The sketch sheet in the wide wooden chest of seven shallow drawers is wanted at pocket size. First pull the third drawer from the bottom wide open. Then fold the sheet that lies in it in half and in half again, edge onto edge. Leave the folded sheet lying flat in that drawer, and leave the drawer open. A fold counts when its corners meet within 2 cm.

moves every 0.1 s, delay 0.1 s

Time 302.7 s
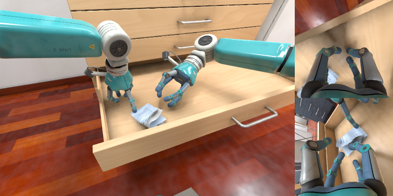C540 R511564328436550442549585520074t500455623i524500623m500543623r494500623e596525306 L475574341493597522432479570077t500517623i517500623m500426623r483500623e423504286

R492504495
R497500498
hold
hold
hold
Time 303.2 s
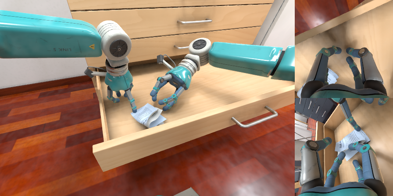C540 R508566326436550442548585521074t500455623i524500623m500543623r496500621e593527306 L475574341493597522432479570077t500517623i517500623m500426623r483500623e423504286

R499498497500501501500
R497497494501502502500
R495497492501502503500
R495497492501502503500
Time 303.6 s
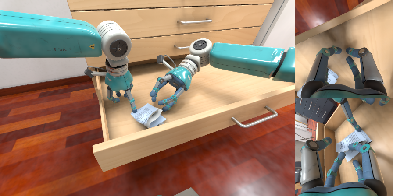C540 R507566324434549443547586520074t500455623i524500623m500543623r496500621e594528304 L475574341493597522432479570077t500517623i517500623m500426623r483500623e423504286

R495498492500502503500
R496498492500502502500
R495498493
R494499494
